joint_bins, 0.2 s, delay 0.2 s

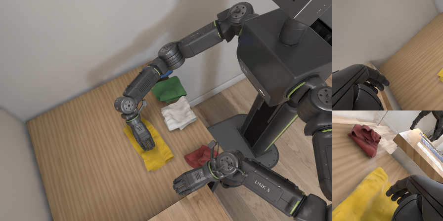R joints 62 17 -62 55 95 -76 -73, 574 -41 870, -1 3 -100, -18 98 3, 69, tips 13 -1 104, 18 80 105, 3 80 105, -11 80 102, -23 80 90. L joints 91 67 -106 130 30 -58 85, 503 209 977, 24 -9 -97, -97 2 -24, 68, tips 12 1 105, 18 -79 105, 3 -80 105, -11 -80 102, -23 -80 90. Torso joints 732. Base. Camera 567 368 1802, -11 -48 -87, -92 38 -9

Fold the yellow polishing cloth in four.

126 128 128 128 127 130 127 218 128 128 128 128 128 128 128 128 128 128 128 128 128 128 128 128 128 128 128 128 128 128 216 128 128 128 128 128 128 128 128 128 128 128 128 128 128 128 128 128 128 128
